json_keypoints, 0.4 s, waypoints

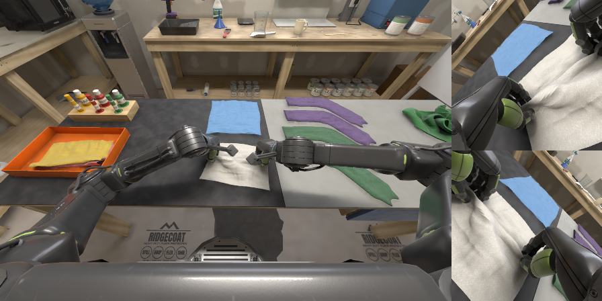R 414 -132 17, 1 1 -100, 98 19 1, 0, tips 16 40 123, 21 54 126, 4 55 124, -12 50 122, -27 52 110. L 434 46 15, -3 -1 -100, -97 23 3, 11, tips 16 -37 123, 21 -63 125, 4 -63 124, -12 -60 122, -28 -62 109. Base. Head 0 52. Camera 97 -1 495, 61 0 -79, 0 -100 0
{"right": {"points": [413.5, -133.5, 136.7, 404.6, -133.7, 16.6, 424.2, -129.9, 16.8], "thumb": [15.7, 40.5, 122.7], "index": [21.2, 54.4, 125.8], "middle": [4.1, 55.3, 124.3], "ring": [-12.5, 49.9, 121.8], "little": [-27.2, 52.0, 109.5]}, "left": {"points": [438.0, 46.9, 134.8, 419.1, 49.8, 15.3, 449.3, 42.7, 14.4], "thumb": [16.1, -37.0, 122.5], "index": [20.8, -63.5, 124.8], "middle": [4.0, -62.7, 124.5], "ring": [-12.4, -60.3, 121.6], "little": [-28.0, -62.0, 109.2]}, "base": [0.0, 0.0, 0.000], "head": [0.000, 0.909]}

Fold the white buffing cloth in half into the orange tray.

{"right": {"points": [413.5, -133.4, 136.7, 404.6, -133.6, 16.6, 424.2, -129.8, 16.8], "thumb": [17.5, 55.1, 116.9], "index": [19.6, 42.0, 120.7], "middle": [4.3, 52.8, 123.3], "ring": [-12.5, 49.7, 121.7], "little": [-27.1, 52.0, 109.5]}, "left": {"points": [433.9, 47.8, 134.1, 417.6, 50.2, 14.6, 441.7, 44.5, 13.7], "thumb": [16.1, -40.1, 121.6], "index": [20.8, -58.0, 123.9], "middle": [4.0, -59.5, 124.5], "ring": [-12.4, -57.6, 121.6], "little": [-27.1, -59.6, 109.2]}, "base": [0.1, 0.2, 0.000], "head": [0.002, 0.909]}
